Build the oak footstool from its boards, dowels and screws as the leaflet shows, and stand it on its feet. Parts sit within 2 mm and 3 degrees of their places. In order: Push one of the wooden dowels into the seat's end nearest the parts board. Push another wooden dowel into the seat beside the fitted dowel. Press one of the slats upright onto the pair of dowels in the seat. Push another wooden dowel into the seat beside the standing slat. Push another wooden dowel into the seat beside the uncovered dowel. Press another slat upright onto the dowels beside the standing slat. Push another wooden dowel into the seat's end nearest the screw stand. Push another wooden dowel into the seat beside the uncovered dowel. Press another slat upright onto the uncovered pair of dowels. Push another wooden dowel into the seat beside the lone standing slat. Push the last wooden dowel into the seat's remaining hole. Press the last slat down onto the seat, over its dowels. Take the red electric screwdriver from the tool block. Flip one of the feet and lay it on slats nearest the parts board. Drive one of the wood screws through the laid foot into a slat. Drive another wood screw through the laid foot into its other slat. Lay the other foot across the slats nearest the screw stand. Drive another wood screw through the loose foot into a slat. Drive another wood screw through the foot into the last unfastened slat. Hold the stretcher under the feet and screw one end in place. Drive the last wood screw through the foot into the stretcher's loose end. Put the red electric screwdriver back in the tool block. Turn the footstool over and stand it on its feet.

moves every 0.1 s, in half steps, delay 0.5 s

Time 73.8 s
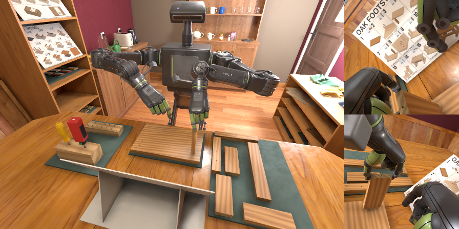C535 R491597395528596510562490422046t513505622i515589623m506544574r490540566l479539559e410557465 L526603385512599497524500597036t515487625i515418626m506455563r490457556l478458551e602571413

hold
hold
L501496501
L500492503
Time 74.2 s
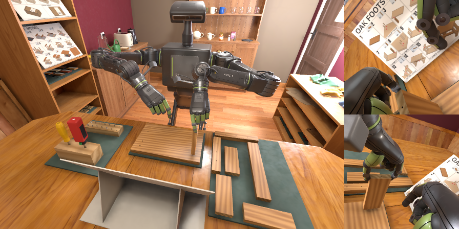C535 R491597395528596510562490422046t513505622i515589623m506544574r490540566l479539559e410557465 L527604385511599497524500597036t515487625i515418626m506455563r490457556l478458551e603571413

L500490503
L499486501
L500482503
L500480503
L499482501
L499486501
hold
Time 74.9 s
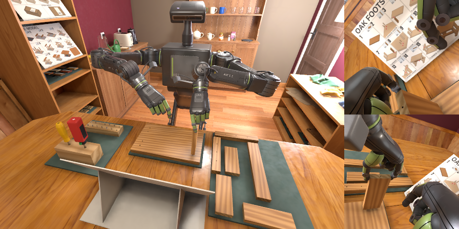C535 R491597395528596510562490422046t513505622i515589623m506544574r490540566l479539559e410557465 L527603385512599497524500597036t515487625i515418626m506455563r490457556l478458551e602571413

L500488503
hold
hold
hold
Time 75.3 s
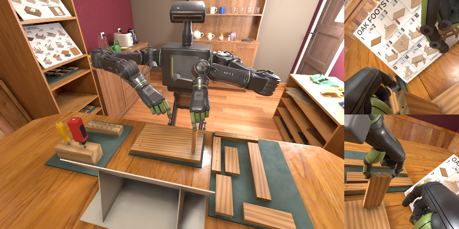C535 R491597395528596510562490422046t513505622i515589623m506544574r490540566l479539559e410557465 L526601385512599497524500597036t515487625i515418626m506455563r490457556l478458551e602570413

hold
L502502504
L500504506
L500502506e500496500
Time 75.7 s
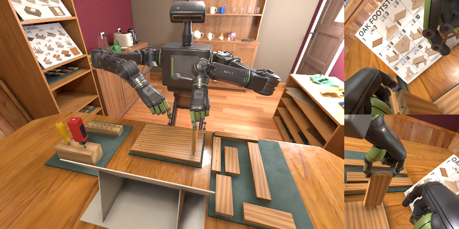C535 R491596395528596510562490422046t513505622i515589623m506544574r490540566l479539559e410557465 L526600386511599497524501597036t515487625i515418625m506455563r490457556l478458551e602569413

L500502506
L500500506
L502504504
L501508501
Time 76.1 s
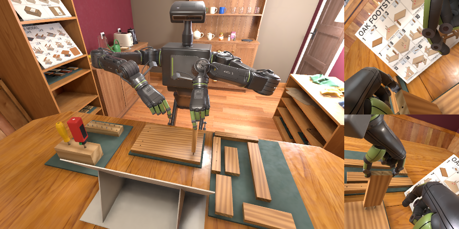C535 R491597395528596510562490422046t513505622i515589623m506544574r490540566l479539559e410557465 L526601386511599497524500597036t515487625i515418625m506455563r490457556l478458551e602570413

L501508501
L500506503
L503508503499500501500
L507510501500500503500
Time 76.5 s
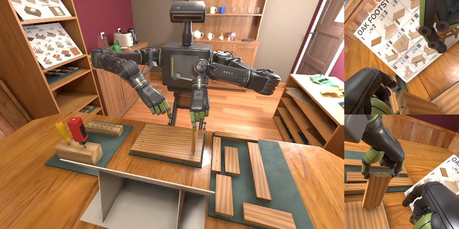C535 R491597395528596510562490422046t513505622i515589623m506544574r490540566l479539559e410557465 L526602387511599497524500597036t515487625i515418625m506455563r490457556l478458551e602569413

L507514501
L504516501501500501500
L503512503
hold
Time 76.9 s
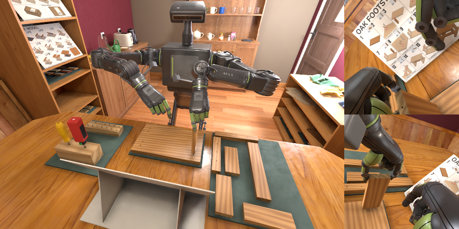C535 R491596395528596510562490422046t513505622i515589623m506544574r490540566l479539559e410557465 L526603387511599496524501597036t515487625i515418625m506455563r490457556l478458551e602570413

hold
hold
L500496503
L501494501
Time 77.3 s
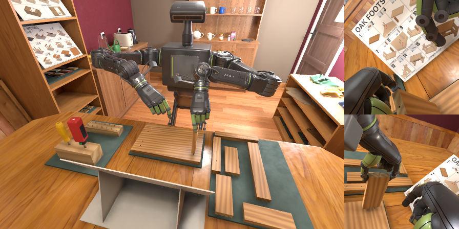C535 R491597395528596510562490422046t513505622i515589623m506544574r490540566l479539559e410557465 L527605386510599497524501597036t514487625i515418625m506455563r490457556l478458551e604572414

L500492500503500500500
L500490500
L497488500501500499500
L499490499503500497500
L499494499
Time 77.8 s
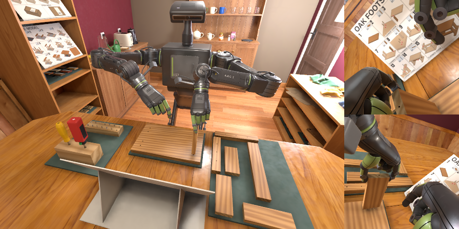C535 R491597395528596510562490422046t513505622i515589623m506544574r490540566l479539559e410557465 L527606386510599497524501597036t515487625i515418625m506455563r490457556l478458551e604572414

L499496499503500500500
hold
hold
hold
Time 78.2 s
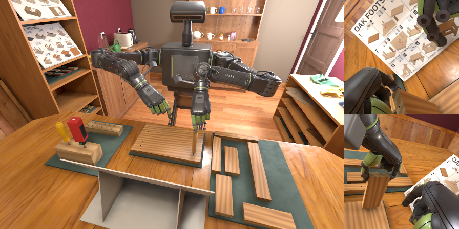C535 R491596395528596510562490422046t513505622i515589623m506544574r490540566l479539559e410556465 L527604386510599498524499597036t515487625i515418625m506455563r490457556l478458551e603571413

hold
L500496500
hold
hold
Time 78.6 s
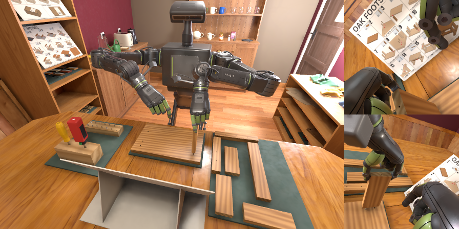C535 R491597395528596510562490422046t513505622i515589623m506544574r490540566l479539559e410557465 L527604386511599500524497597036t515487625i515418625m506455563r490457556l478458551e603571413

L500496500
hold
L499500501
L499504501
